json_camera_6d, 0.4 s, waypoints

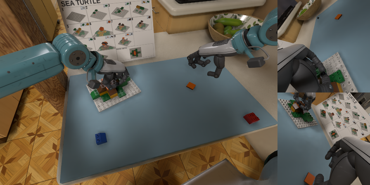R 224 -73 481, 1 61 79, -76 -52 40, 26, tips 16 19 106, 16 76 108, 6 44 74. L -81 -27 518, -2 61 79, -74 53 -42, 4, tips 18 -33 107, 18 -59 108, 7 -44 63. Base. Head -24 52. Camera 470, 0 -61 -79
{"right": {"position": [0.224, -0.073, 0.481], "rotation": [-0.654, 0.601, -0.459, -0.756, -0.516, 0.403], "gripper": 0.026, "thumb": [0.016, 0.019, 0.106], "index": [0.016, 0.076, 0.108], "middle": [0.006, 0.044, 0.074]}, "left": {"position": [-0.081, -0.027, 0.518], "rotation": [0.675, 0.589, -0.445, -0.738, 0.525, -0.425], "gripper": 0.004, "thumb": [0.018, -0.033, 0.107], "index": [0.018, -0.059, 0.108], "middle": [0.007, -0.044, 0.063]}, "base": [0.000, 0.000, 0.000], "head": [-0.419, 0.909]}

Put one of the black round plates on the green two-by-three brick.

{"right": {"position": [0.224, -0.073, 0.481], "rotation": [-0.654, 0.600, -0.460, -0.756, -0.516, 0.402], "gripper": 0.026, "thumb": [0.016, 0.019, 0.106], "index": [0.016, 0.076, 0.108], "middle": [0.006, 0.044, 0.074]}, "left": {"position": [-0.060, -0.067, 0.552], "rotation": [0.783, 0.507, -0.360, -0.622, 0.616, -0.484], "gripper": 0.000, "thumb": [0.018, -0.037, 0.105], "index": [0.019, -0.055, 0.105], "middle": [0.007, -0.044, 0.063]}, "base": [0.000, 0.000, 0.000], "head": [-0.419, 0.909]}
